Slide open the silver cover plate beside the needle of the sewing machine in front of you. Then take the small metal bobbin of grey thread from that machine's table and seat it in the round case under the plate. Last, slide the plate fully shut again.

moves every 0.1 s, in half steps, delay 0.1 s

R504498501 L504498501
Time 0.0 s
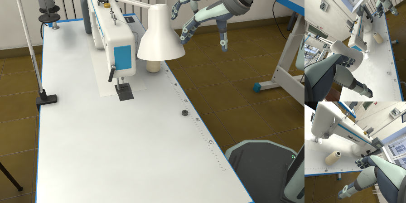C541 R535595474500600500413500549081t513490603i518589604m503590605r489590602e614530491 L537575393501600500588499452081t513510603i518411604m503411605r489410602e602508418

Lm500501500
Li498500500m500516499r500509501
Li497500500m500537488r500536496
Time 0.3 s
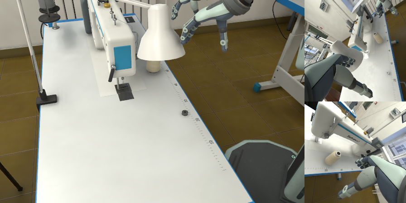C541 R535595474501600500413501549081t513490603i518589604m503590605r489590602e614530491 L537575393501600500588499452081t513510603i518411604m503412605r489410602e602508418

Li496500500m501547468r502553473
Li497500500m502535463r502543457
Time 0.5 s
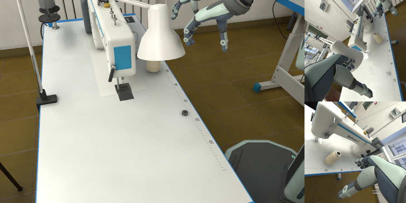C541 R535595474501600500413501549081t513490603i518589604m503590605r489590602e614530491 L537575393501600500587499452073t513510603i515411604m503439599r489435601e602508418

Lm501515473r502520463
Lr501504481
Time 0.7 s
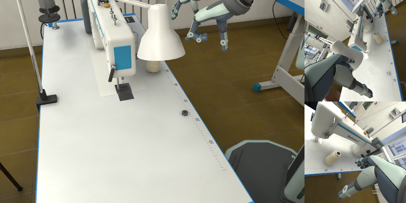C541 R535595474501600500413501549081t513490603i518589604m503590605r489590602e614530491 L537575393501600500587499452061t513510603i513411604m505462572r491466569e602508418

Lm500501495
Lm500500496r500499495
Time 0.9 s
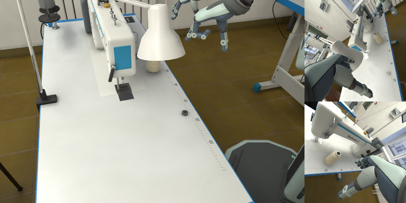C541 R535595474501600500413501549081t513490603i518589604m503590605r489590602e614530491 L537575393501600500587499452061t513511603i513411604m505463566r492467559e602508418

L504498487502496501500t500497501i500503501
L505496468507488504500t500493501i500507501
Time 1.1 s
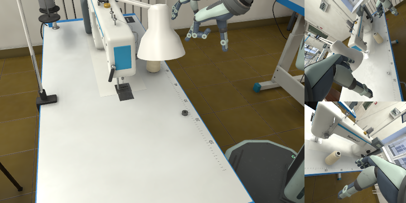C541 R535595474501600500413501549081t513490603i518589604m503590605r489590602e614530491 L537575393501600500588499452061t513511603i513411604m505463563r492466557e602508418

L503502446513482506500t500490501i500510501
L502512427515476507500t500489500i500510500
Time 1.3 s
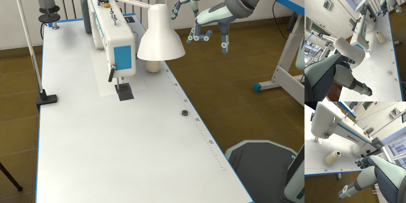C541 R535595474501600500413501549081t513490603i518589604m503590605r489590602e614530491 L537575387498600505591504459050t513504605i513419605m505463562r491466555e602507412

L492532430517472506500t500489500i500510500
L481554451519470506500t500489500i500510500
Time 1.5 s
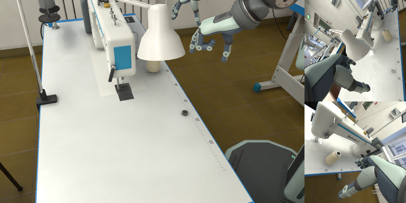C541 R535594473501600500413500549081t513490603i518589604m503590605r489590602e614530491 L537577380496599510594507466043t513499604i513423605m505463562r491466555e601506409

R501500503 L470568475518470508500t500489500i500510500
L466572499518470508500t500490500i500505500e440522478
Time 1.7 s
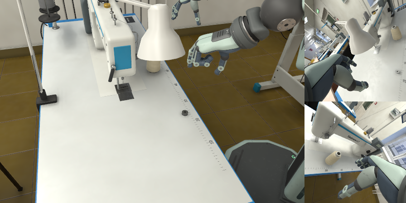C541 R535595473501600500413500549081t513490603i518589604m503590605r489590602e614530491 L534584376492598517597512478033t513492605i513430605m505463562r491466555e596506403

L468570514518472508500t500497500i500505500e440526490
L467568523516472508500t500499500i500505500e441530495
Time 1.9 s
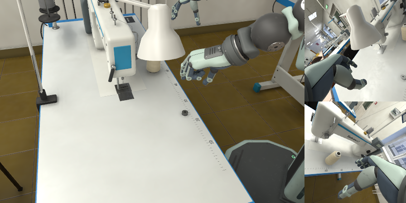C541 R534595474501600500413501549081t513490603i518589604m503590605r489590602e614530491 L529593376487597522598515490025t513486605i513433605m505463562r491466555e590508400

L467566529518470508500t500498500e442534504
L467564535518470508500t500495499i500505499
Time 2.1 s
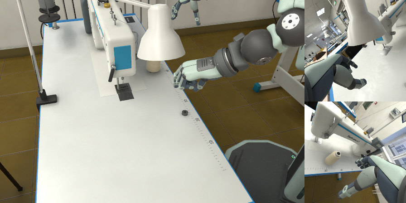C541 R534595474501600500413501549081t513490603i518589604m503590605r489590602e614530492 L525600379482595526598518502024t513486605i513437605m505463562r491466555e584511399

L466562539518470508500t501482496i501517496m501500498r500500498
L462560542518470508500t499499500i499500500m501500500r500501500
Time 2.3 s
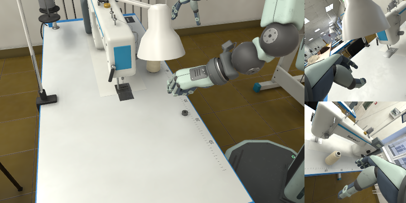C541 R535595474501600500413500549081t513490603i518589604m503590605r489590602e614530491 L521608383476592531597520515019t513483604i513440605m505463562r491466555e578516400

L463558547518472508500t500493499i500505499m500500499r500500499
L462554549518472508500t499508502i499491502m500500501r500500501
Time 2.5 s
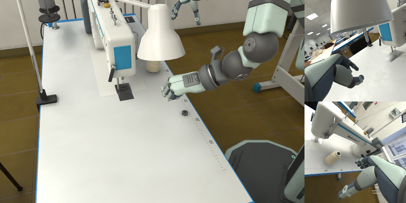C541 R534595474501600500413501549081t513490603i518589604m503590605r489590602e614530491 L516616389468588535593522530012t513478603i513444604m506463561r491466555e569524407

L465550547516472508500
L468546546516472508500t500506501m500500501e497554596
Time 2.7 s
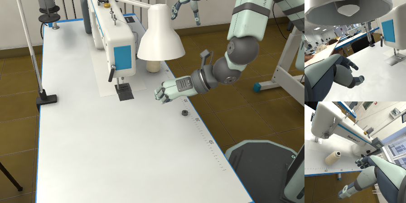C541 R534595474501600500413501549081t513490603i518589604m503590605r489590602e614530491 L512621393464586536590522538014t512479604i513442605m505463561r491466555e567527412

L468540546516474508500i500498500e507548585
L468536546517474506500e508542564
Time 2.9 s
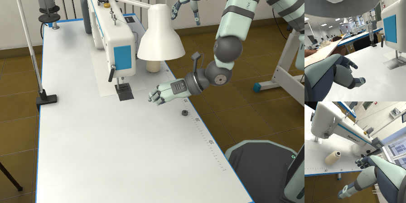C541 R534595474501600500413501549081t513490603i518589604m503590605r489590602e614530491 L508626398458583537585522548019t512483605i513438605m505463562r491466555e567533423

L466536545517474506500e502536539
L461534548516472508500e489534515
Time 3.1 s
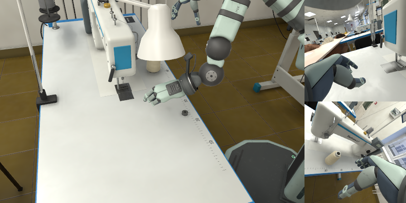C541 R535595474501600500413501549081t513490603i518589604m503590605r489590602e614530491 L504630404453580538580520557020t513483605i513438605m505463562r491466555e568538430

L457532553516470510500e484540511
L457526553511478506500e487538513
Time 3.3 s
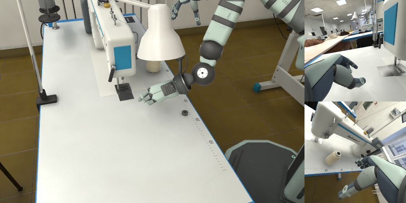C541 R535595474501600500413501549081t513490603i518589604m503590605r489590602e614530491 L499634409447576538573518566020t513483605i513438605m505463562r491466555e567541432

L460522550e482528496
L468512540501498503500e481520487
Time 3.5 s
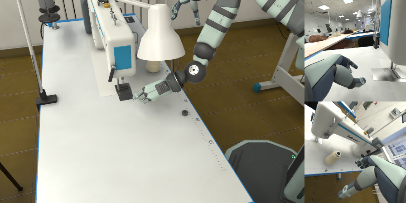C541 R534595474501600500413501549081t513490603i518589604m503590605r489590602e614530491 L494637416443574537568517571020t513483605i513438605m505463562r491466555e565545433

L478506526
L491502514
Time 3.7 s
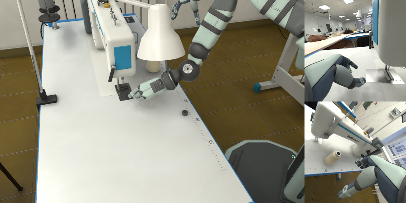C541 R534595474501600500413501549081t513490603i518589604m503590605r489590602e614530491 L491639419443573537568517571020t513483605i513438605m505463562r491466555e563547432

L498498506
hold
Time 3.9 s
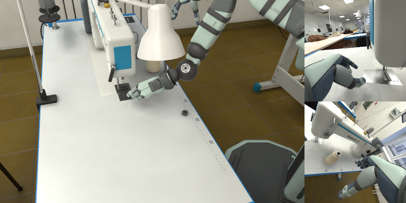C541 R534595474501600500413501549081t513490603i518589604m503590605r489590602e614530491 L490639421443573537568517571020t513483605i513438605m505463562r491466555e563548432

hold
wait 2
L504498499
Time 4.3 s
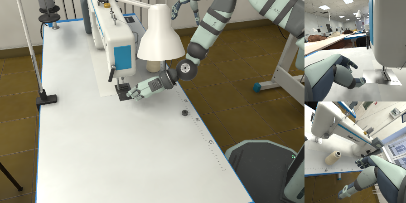C541 R534595474501600500413501549081t513490603i518589604m503590605r489590602e614530491 L489639421443573537568517571020t513483605i513438605m505463562r491466555e563548432

L506496500
hold
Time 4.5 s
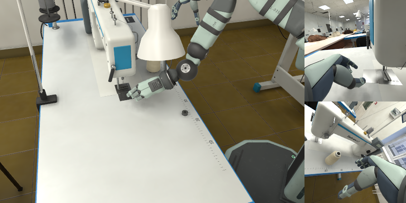C541 R534595474501600500413501549081t513490603i518589604m503590605r489590602e614530491 L490639420443573537568517571020t513483605i513438605m505463562r491466555e563548432

hold
L502498501
hold
L496502501498500499500
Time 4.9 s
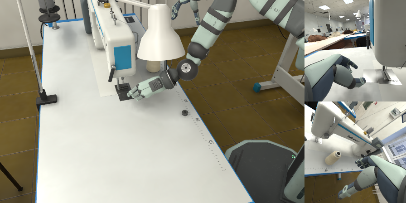C541 R535595474501600500413501549081t513490603i518589604m503590605r489590602e614530491 L490639421443573537568517571020t513483605i513438605m505463562r491466555e563548432

L478508503497500497500
L466516506495502496500
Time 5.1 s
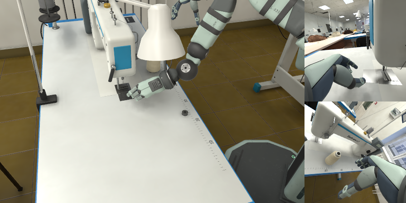C541 R535595474501600500413501549081t513490603i518589604m503590605r489590602e614530491 L489639421443573537568518571020t513483605i513438605m505463562r491466555e563548432

L468518506
L479518506
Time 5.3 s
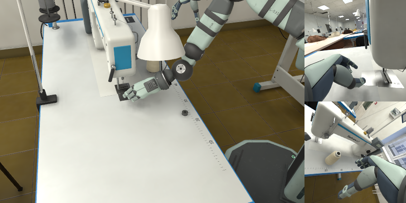C541 R535595474501600500413501549081t513490603i518589604m503590605r489590602e614530491 L485641421444575535569518571020t513483605i513438605m505463562r491466555e562550431

L491516501
L501514496
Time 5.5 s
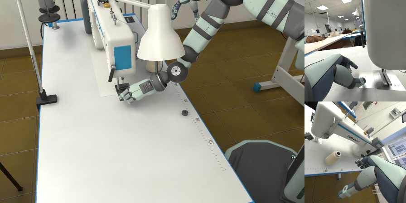C541 R534595474501600500413501549081t513490603i518589604m503590605r489590602e614530491 L482644422444575535569518570020t513483605i513438605m505463562r491466555e560553431

L506510487
L508508477t496501500
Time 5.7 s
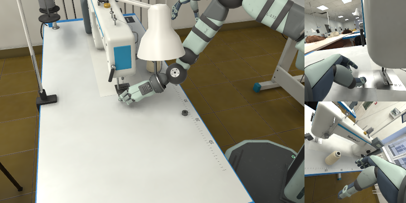C541 R535594474500600500413500549081t513490603i518589604m503590605r489590602e614530491 L482645421444575536569518570019t516483605i513438605m505463562r491466555e560554430

L512506466t494501500
L515506461t493500500
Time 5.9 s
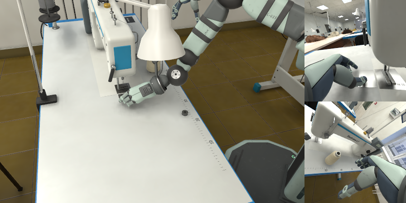C541 R535594474500600500413500549081t513490603i518589604m503590605r489590602e614530491 L483645419444575536569518570020t518483605i513438605m505463562r491466555e559554429

L515506463t492500500
L513506467t491500500
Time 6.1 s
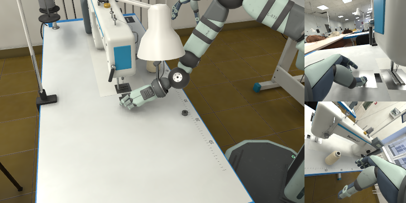C541 R535595474501600500413501549081t513490603i518589604m503590605r489590602e614530491 L484645415444575536569518570020t518483605i513438605m505463562r491466555e558553428

L512506472t490501499
L508506482t489501499
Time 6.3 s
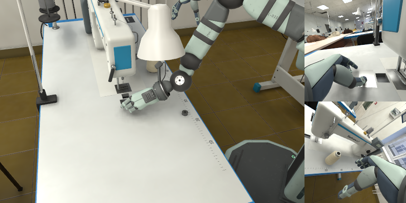C541 R535595474500600500413500549081t513490603i518589604m503590605r489590602e614530491 L485645412444575536569518570020t517483605i513438605m505463562r491466555e558553426

Lt489501499
hold
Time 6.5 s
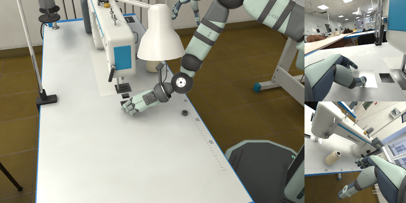C541 R535595474501600500413501549081t513490603i518589604m503590605r489590602e614530491 L486645410444575536569517570020t516483604i513438605m505463562r491466555e557553425

Lt488501499
Lt487501499
L504502493
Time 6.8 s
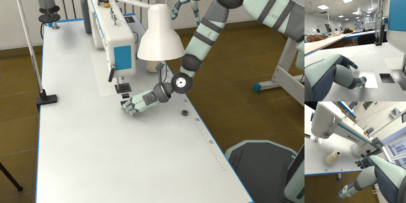C541 R535595474501600500413501549081t513490603i518589604m503590605r489590602e614530491 L486645410444575536569517570020t516483604i513438605m505463562r491466555e557553425

L506488494t487501500
L515480492499496497500t488501500
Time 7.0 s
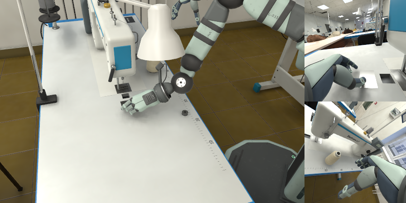C541 R535595474500600500413501549081t513490603i518589604m503590605r489590602e614530491 L486644410444575536569517570019t513483604i513438605m505463562r491466555e557552425

L535478497503488499500e518478517
L561480500504480499500t499500500
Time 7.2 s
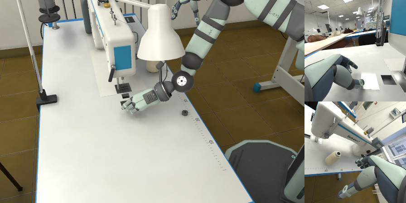C541 R534595473501600500413501549081t513490603i518589604m503590605r489590602e614530491 L488642408444575535567516572021t504484604i513438605m505463562r491466555e560549426

L583484503507472498500t508500500
L595488500508466496500t510500500
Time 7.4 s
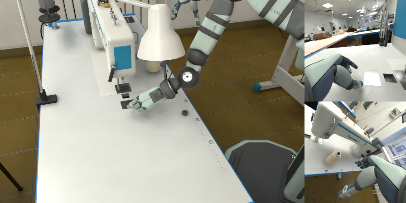C541 R534595473501600500413501549081t513490603i518589604m503590605r489590602e614530491 L493641408442575532563515576021t502484604i513438605m505463562r491466555e561547428

L597492499508464496500e525486525
L599496500508464496500e515488511
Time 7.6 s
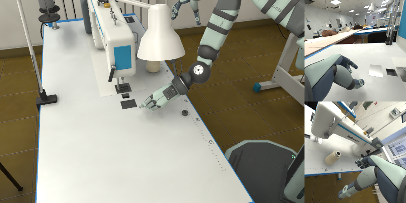C541 R535594474501600500413501549081t513490603i518589604m503590605r489590602e614530491 L506639408439575525550511586020t510484604i513438605m505463562r491466555e566544432

L599498500510464497500e509492505
L593500500510466497500e504496501
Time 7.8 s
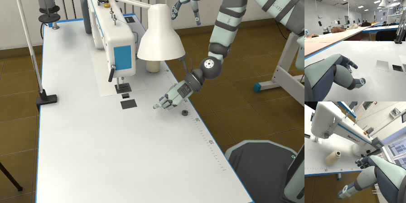C541 R535595474501600500413501549081t513490603i518589604m503590605r489590602e614530491 L516638408437575519538508592021t512484604i513438605m505463562r491466555e567543433

L582502500508470496500e496500494
L567502502505476497500e493502496
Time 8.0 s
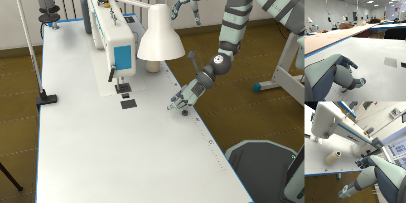C541 R535595474501600500413501549081t513490603i518589604m503590605r489590602e614530491 L524638407436575515529505596021t512484604i513438605m505463562r491466555e567542433

L546502501503484497500e496504499
L530502500503490499500e496502499
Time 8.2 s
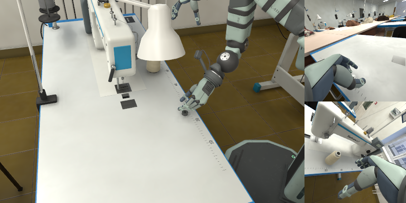C541 R535595474501600500413501549081t513490603i518589604m503590605r489590602e614530491 L531638407435576511520503598021t512484604i513438605m505463562r491466555e567543433

Le498502499
hold
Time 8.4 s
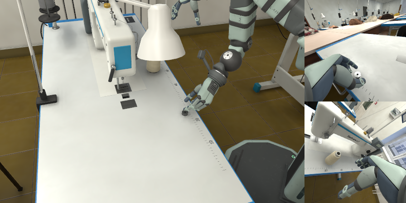C541 R535595474501600500413501549081t513490603i518589604m503590605r489590602e614530491 L534639407435576509516502599021t512484604i513438605m505463562r491466555e566543433

L502498501
hold
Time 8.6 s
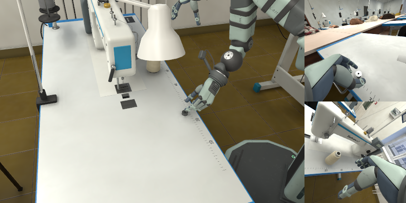C541 R535595474501600500413501549081t513490603i518589604m503590605r489590602e614530491 L535639407435576509516502599021t512484604i513438605m505463562r491466555e567543433

L501502496
L499512485
L496520480
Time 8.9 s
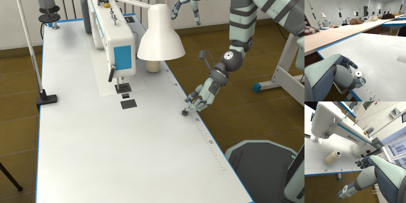C541 R535595474501600500413501549081t513490603i518589604m503590605r489590602e614530491 L535639407435576509516502599021t512484604i513438605m505463562r491466555e566543433

L499522485
L500518494
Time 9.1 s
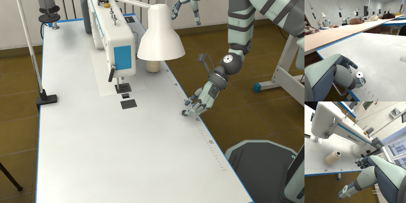C541 R535595474501600500413501549081t513490603i518589604m503590605r489590602e614530491 L534641405435576509516502599021t512484604i513438605m505463562r491466555e565546432

L503512499
L504508501
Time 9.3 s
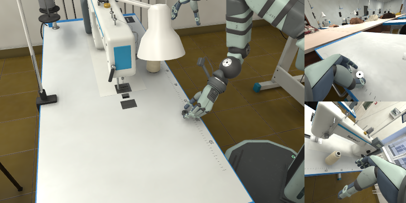C541 R534595474501600500413501549081t513490603i518589604m503590605r489590602e614530491 L534644404435576509516502599021t512484604i513438605m505463562r491466555e564548433

hold
hold
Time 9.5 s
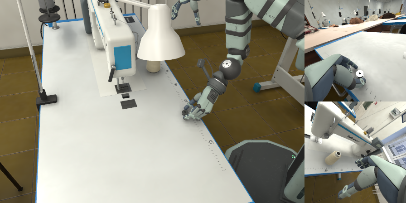C541 R535595474501600500413501549081t513490603i518589604m503590605r489590602e614530491 L534644404435576509516502599020t513484604i513438605m505463562r491466555e563549433

Lt499497500i500504500
Lt500492499i501508499m500500498r500500498
Lt500489499i501511498m500500497
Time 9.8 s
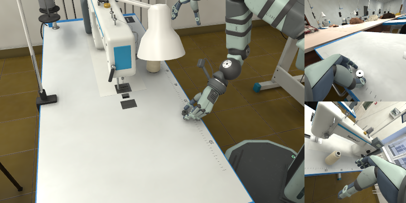C541 R535595474501600500413501549081t513490603i518589604m503590605r489590602e614530491 L534645404435576509516502599020t514483604i513438605m505463562r491466555e563550433

Lt500489498i501510498r500500497
Li500507498m500500497
